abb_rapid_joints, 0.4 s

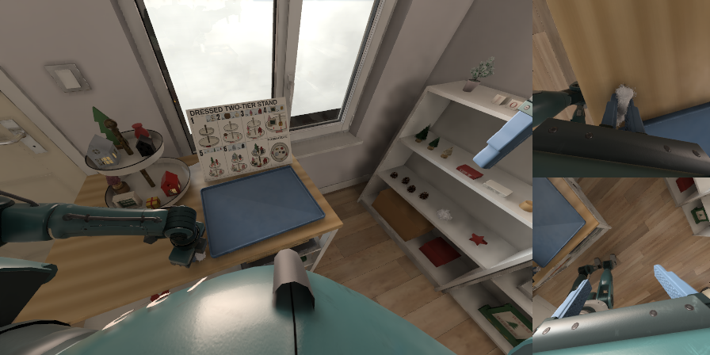R joints 130 73 -94 115 -63 115 -132, 328 -332 424, 0 0 -100, 0 -100 0, 110. L joints 59 59 -100 125 51 -79 162, 296 255 14, 1 16 -99, 100 -5 0, 13. Torso joints 469. Base. Head 6 46. Camera 109 8 578, 69 7 -72, 11 -99 0
T_ROB_R: MoveAbsJ [130.4,72.7,-94.2,115.0,-62.9,115.3,-132.0], vmax, fine, tool0;
T_ROB_R: g_MoveTo 110.0;
T_ROB_L: MoveAbsJ [59.0,59.0,-100.3,124.7,50.9,-79.4,161.6], vmax, fine, tool0;
T_ROB_L: g_MoveTo 12.9;
Set_torso [469.3];
Set_base [0.0,0.0,0.0];
Set_head [6.0,45.8];

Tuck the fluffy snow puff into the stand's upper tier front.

T_ROB_L: MoveAbsJ [60.4,60.2,-99.0,127.0,52.8,-81.4,161.4], vmax, fine, tool0;
T_ROB_L: g_MoveTo 8.5;
Set_head [6.0,45.7];
